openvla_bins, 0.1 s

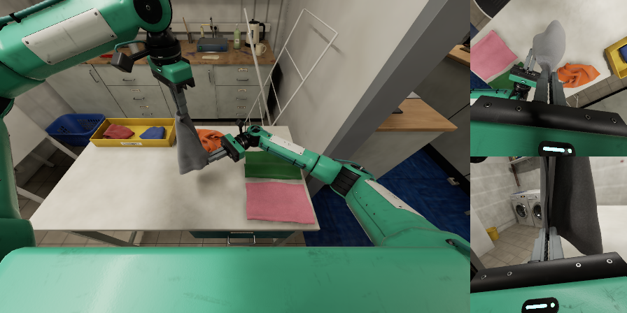R -92 6 585, -83 44 -33, -55 -66 51, 4. L -146 -134 431, 0 62 78, -71 -56 44, 4. Base. Head 0 52. Camera 1517, 0 -62 -79

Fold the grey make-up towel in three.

129 129 127 130 131 128 0 127 128 128 130 126 125 0 128 128 128 128 128
